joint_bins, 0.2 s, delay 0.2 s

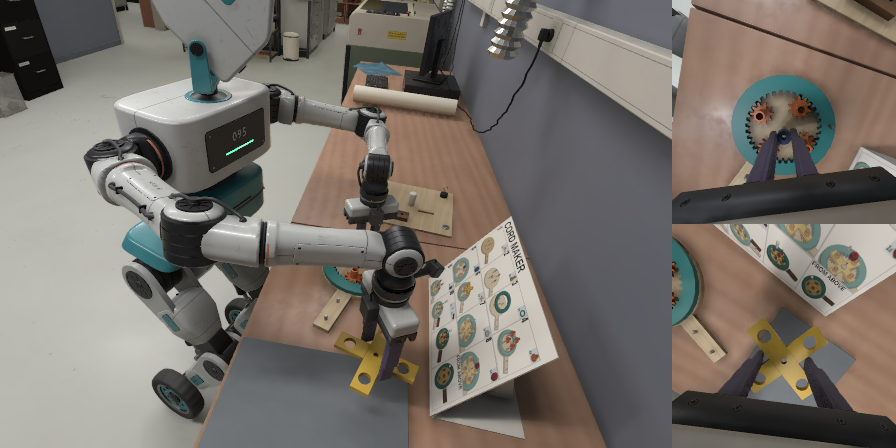R joints 97 22 -103 55 -78 86 -13, 606 -196 114, 0 1 -100, 71 -71 -1, 74. L joints 81 32 -84 101 -97 92 22, 452 118 72, 0 0 -100, 72 70 0, 24. Torso joints 245. Base. Camera 690 -639 730, -32 74 -59, 89 45 8

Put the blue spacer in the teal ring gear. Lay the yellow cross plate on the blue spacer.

128 128 128 128 128 128 128 127 127 128 128 129 127 127 128 1 128 128 128 128
